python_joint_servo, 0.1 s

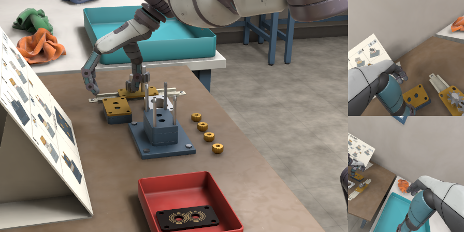R joints 29 106 -4 127 85 -58 42, 545 -429 444, 0 0 -100, 100 0 0, 119, tips 21 -14 152, 30 130 154, 6 130 155. L joints 89 26 -94 89 35 -69 84, 801 8 82, 3 0 -100, -99 -12 -3, 78, tips 21 -9 153, 34 -107 155, 9 -107 155. Torso joints 524. Camera 837 1342 585, -12 -91 -40, -99 13 1
right.servo_j([0.511, 1.853, -0.065, 2.218, 1.477, -1.016, 0.727])
right.gripper.move(0.119)
right.move_thumb(0.021, -0.014, 0.152)
right.move_index(0.030, 0.130, 0.154)
right.move_middle(0.006, 0.130, 0.155)
left.servo_j([1.558, 0.456, -1.643, 1.550, 0.616, -1.211, 1.458])
left.gripper.move(0.078)
left.move_thumb(0.021, -0.009, 0.153)
left.move_index(0.034, -0.107, 0.155)
left.move_middle(0.009, -0.107, 0.155)
torso.move(0.524)

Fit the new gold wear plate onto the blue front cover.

right.servo_j([0.510, 1.853, -0.064, 2.217, 1.477, -1.016, 0.727])
left.servo_j([1.537, 0.451, -1.646, 1.533, 0.597, -1.196, 1.462])
left.move_thumb(0.021, -0.008, 0.153)
